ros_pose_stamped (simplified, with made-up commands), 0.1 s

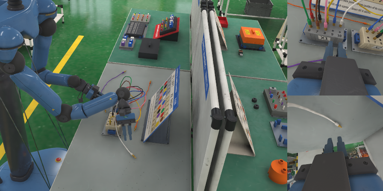R 624 -219 91, 22 -56 -80, 96 25 10, 16. L 441 130 57, 87 0 -49, 0 -100 0, 16. Base. Camera 775 -1437 1189, -6 83 -56, 99 11 6
right_pose: {position: {x: 0.6236, y: -0.2192, z: 0.0907}, orientation: {x: 0.592, y: 0.742, z: -0.155, w: 0.275}}
right_gripper: {position: 0.0155}
left_pose: {position: {x: 0.4409, y: 0.1296, z: 0.0573}, orientation: {x: -0.864, y: 0.000, z: -0.504, w: 0.001}}
left_gripper: {position: 0.0155}
base: {forward: 0.0000, left: 0.0000, turn_left: 0.000}

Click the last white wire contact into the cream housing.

right_pose: {position: {x: 0.6303, y: -0.2256, z: 0.0955}, orientation: {x: 0.529, y: 0.789, z: -0.143, w: 0.279}}
left_pose: {position: {x: 0.4410, y: 0.1297, z: 0.0572}, orientation: {x: -0.864, y: 0.000, z: -0.504, w: 0.001}}
base: {forward: 0.0000, left: -0.0001, turn_left: 0.000}
